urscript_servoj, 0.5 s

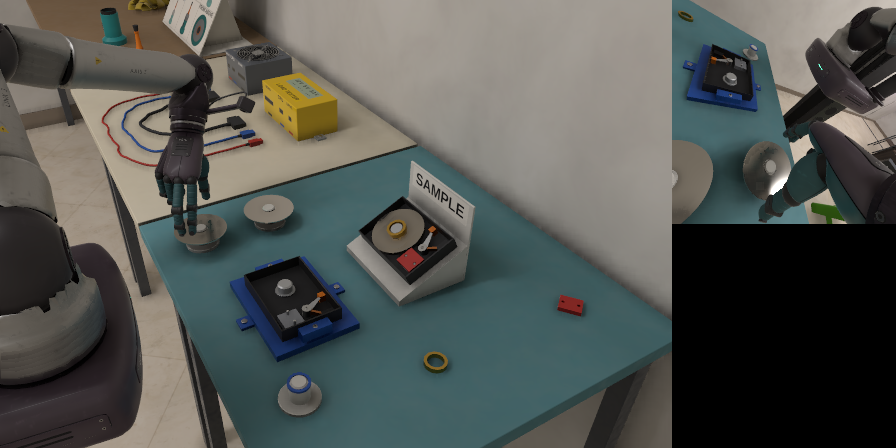R joints -93 71 -61 77 41 101 146, 291 363 71, -2 -4 -100, -46 -89 4, 96, tips 15 -12 123, 24 105 124, 6 106 125, -10 40 66, -21 39 60. Torso joints 676. Base. Camera 187 -552 668, 31 76 -58, 92 -38 -1
servoj([-1.6269, 1.2439, -1.0703, 1.3409, 0.7175, 1.7590, 2.5530])
rq_move(0)
set_thumb([0.015, -0.012, 0.123])
set_index([0.024, 0.105, 0.124])
set_middle([0.006, 0.106, 0.125])
set_ring([-0.010, 0.040, 0.066])
set_little([-0.021, 0.039, 0.060])
set_torso([0.676])
set_base([0.000, 0.000, 0.0000])

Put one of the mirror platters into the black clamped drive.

servoj([-1.6253, 1.2753, -1.0697, 1.3489, 0.7412, 1.7364, 2.5407])
set_index([0.024, 0.106, 0.124])
set_middle([0.005, 0.106, 0.125])
set_base([0.000, 0.000, 0.0001])
